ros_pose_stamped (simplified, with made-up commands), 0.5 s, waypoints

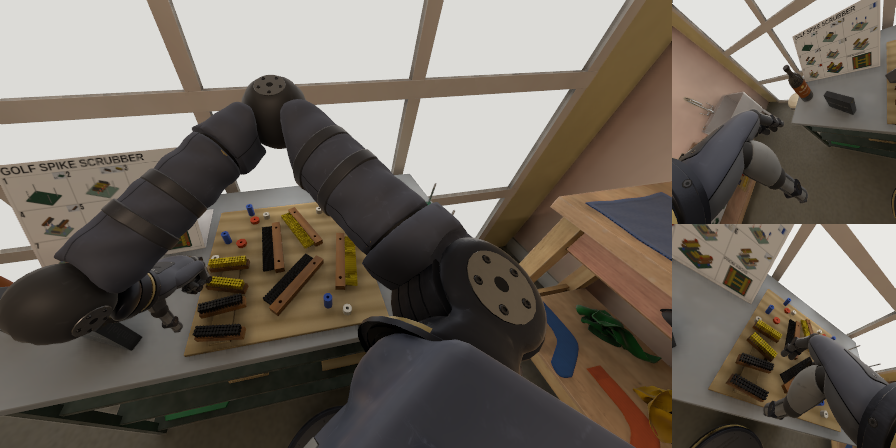R 446 -58 205, 0 0 -100, 65 -76 0, 79, tips 15 -1 124, 23 91 125, 6 95 125, -10 40 66, -21 39 59. L 400 304 462, 0 0 -100, -100 0 0, 96, tips 15 12 123, 21 -106 124, 4 -106 125, -13 -107 122, -28 -104 102. Base. Head -52 44. Camera 100 -64 604, 44 -57 -70, -79 -61 0
right_pose: {position: {x: 0.4458, y: -0.0576, z: 0.2047}, orientation: {x: -0.938, y: -0.347, z: 0.001, w: 0.001}}
right_gripper: {position: 0.0790}
right_thumb: {thumb_x: 0.0151, thumb_y: -0.0011, thumb_z: 0.1243}
right_index: {index_x: 0.0232, index_y: 0.0909, index_z: 0.1253}
right_middle: {middle_x: 0.0058, middle_y: 0.0950, middle_z: 0.1253}
right_ring: {ring_x: -0.0098, ring_y: 0.0397, ring_z: 0.0662}
right_little: {little_x: -0.0210, little_y: 0.0393, little_z: 0.0592}
left_pose: {position: {x: 0.4001, y: 0.3037, z: 0.4621}, orientation: {x: -0.708, y: 0.707, z: 0.000, w: 0.000}}
left_gripper: {position: 0.0960}
left_thumb: {thumb_x: 0.0150, thumb_y: 0.0120, thumb_z: 0.1231}
left_index: {index_x: 0.0211, index_y: -0.1056, index_z: 0.1242}
left_middle: {middle_x: 0.0040, middle_y: -0.1062, middle_z: 0.1253}
left_ring: {ring_x: -0.0126, ring_y: -0.1069, ring_z: 0.1215}
left_little: {little_x: -0.0282, little_y: -0.1044, little_z: 0.1022}
base: {forward: 0.0000, left: 0.0000, turn_left: 0.000}
head: {pan: -0.913, tilt: 0.775}

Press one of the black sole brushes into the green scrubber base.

right_pose: {position: {x: 0.4457, y: -0.0566, z: 0.1038}, orientation: {x: -0.938, y: -0.348, z: 0.001, w: 0.001}}
right_gripper: {position: 0.0355}
right_thumb: {thumb_x: 0.0151, thumb_y: 0.0214, thumb_z: 0.1244}
right_index: {index_x: 0.0239, index_y: 0.0676, index_z: 0.1254}
right_middle: {middle_x: 0.0058, middle_y: 0.0715, middle_z: 0.1254}
right_ring: {ring_x: -0.0098, ring_y: 0.0397, ring_z: 0.0661}
right_little: {little_x: -0.0208, little_y: 0.0394, little_z: 0.0593}
left_pose: {position: {x: 0.4007, y: 0.3035, z: 0.4617}, orientation: {x: -0.708, y: 0.707, z: 0.000, w: 0.000}}
base: {forward: 0.0002, left: 0.0000, turn_left: 0.000}
